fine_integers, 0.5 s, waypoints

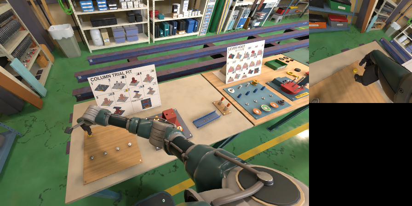R 564 230 929, -12 16 -98, 83 55 -1, 19, tips 15 23 124, 15 71 125, 6 44 74, -10 40 66, -22 39 60. Base. Head -20 49. Camera 127 -26 1557, 61 -22 -76, -34 -94 0
56405,22955,92941,-13999,-26050,-1249,1931,1505,2279,12396,1494,7054,12505,630,4368,7406,-989,4014,6601,-2151,3923,5972,0,0,0,-3491,8588

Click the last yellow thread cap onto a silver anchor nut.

56917,23667,91852,-14057,-26057,-1413,1951,1524,2206,12403,1502,7027,12475,619,4384,7433,-1009,3973,6571,-2145,3925,5958,6,-10,-4,-3407,8589
